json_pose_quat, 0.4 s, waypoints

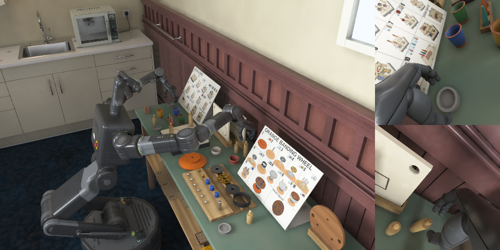R 746 -294 127, -1 0 -100, 100 -9 -1, 37, tips 15 21 124, 24 73 125, 6 73 125, -10 41 66, -21 39 60. L 571 506 45, 0 0 -100, -57 82 0, 69, tips 15 -5 124, 24 -89 125, 6 -89 125, -10 -41 66, -22 -39 60. Base. Camera -83 -1590 1120, 30 81 -51, 93 -37 -4
{"right": {"position": [0.746, -0.294, 0.127], "rotation": [0.003, -0.738, -0.675, 0.003], "gripper": 0.037, "thumb": [0.015, 0.021, 0.124], "index": [0.024, 0.073, 0.125], "middle": [0.006, 0.073, 0.125], "ring": [-0.010, 0.041, 0.066], "little": [-0.021, 0.039, 0.060]}, "left": {"position": [0.571, 0.506, 0.045], "rotation": [0.001, 0.301, -0.954, 0.000], "gripper": 0.069, "thumb": [0.015, -0.005, 0.124], "index": [0.024, -0.089, 0.125], "middle": [0.006, -0.089, 0.125], "ring": [-0.010, -0.041, 0.066], "little": [-0.022, -0.039, 0.060]}, "base": [0.000, 0.000, 0.000]}

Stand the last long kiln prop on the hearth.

{"right": {"position": [0.747, -0.293, 0.117], "rotation": [0.002, -0.738, -0.675, 0.002], "gripper": 0.034, "thumb": [0.015, 0.023, 0.124], "index": [0.024, 0.070, 0.125], "middle": [0.006, 0.070, 0.125], "ring": [-0.010, 0.040, 0.065]}, "left": {"thumb": [0.015, -0.004, 0.124], "middle": [0.006, -0.088, 0.125], "little": [-0.022, -0.039, 0.059]}}
